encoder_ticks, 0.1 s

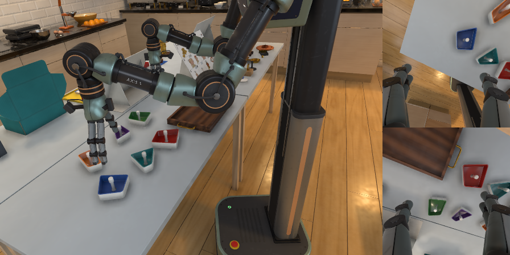R joints 12 -3 102 -3 -114 -91, 467 -225 248, 0 0 -100, 0 100 0, 126, tips 0 -75 146, 12 74 147, -12 74 147. L joints 26 12 88 12 -114 90, 538 312 285, 0 0 -100, 0 -100 0, 126, tips 0 75 145, 12 -74 147, -12 -74 147. Torso joints 890. Base. Camera 261 898 686, 6 -85 -53, -100 -2 -7
2182,2016,3214,2014,749,1016,126,0,-75,146,12,74,147,-12,74,147,2343,2184,3048,2182,753,3066,126,0,75,145,12,-74,147,-12,-74,147,890,0,0,2048

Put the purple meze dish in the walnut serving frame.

2178,2015,3220,2013,747,1016,126,0,-75,146,12,74,147,-12,74,147,2340,2185,3054,2184,751,3068,126,0,75,145,12,-74,147,-12,-74,147,890,48,0,2104
